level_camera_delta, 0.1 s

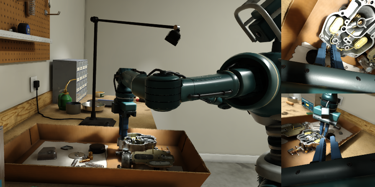R 72 191 1013, -71 21 -67, -69 -42 59, 12. L -48 290 881, -1 100 -1, 43 0 -90, 12. Camera 368, 1 16 99, 100 -6 0

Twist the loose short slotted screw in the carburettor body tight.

R500500500 L500500500501446500500
